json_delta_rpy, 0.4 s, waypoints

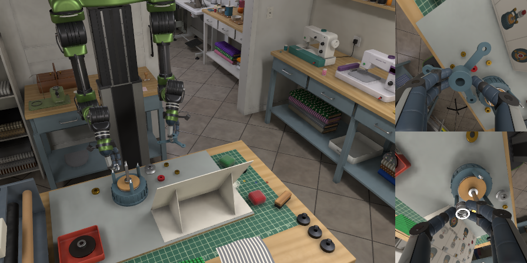R 541 -188 1061, 7 22 -97, -91 41 3, 15, tips 0 -16 144, 12 17 146, -12 16 146. L 464 110 1083, -3 2 -100, 82 -58 -3, 34, tips 0 26 145, 12 -25 147, -12 -25 147. Base. Camera 1696 -336 1971, -76 35 -55, 42 91 0

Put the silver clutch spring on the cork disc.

{"right": {"position": {"x": -27.4, "y": 44.0, "z": 32.4}, "rotation": {"roll": 0.5, "pitch": 0.2, "yaw": 1.0}, "grip": 0.01, "thumb": {"thumb_x": 0.0, "thumb_y": 7.9, "thumb_z": -2.9}, "index": {"index_x": 0.0, "index_y": -6.3, "index_z": -1.9}, "middle": {"middle_x": 0.0, "middle_y": -6.7, "middle_z": -2.5}}, "left": {"position": {"x": -0.1, "y": 0.0, "z": 0.6}, "rotation": {"roll": -0.1, "pitch": 0.0, "yaw": 0.0}, "grip": 0.15, "thumb": {"thumb_x": 0.0, "thumb_y": -13.5, "thumb_z": -4.0}, "index": {"index_x": 0.0, "index_y": 10.9, "index_z": -3.0}, "middle": {"middle_x": 0.0, "middle_y": 12.8, "middle_z": -3.8}}, "base": {"forward": 0.0, "left": -0.2, "turn_left": 0.0}}
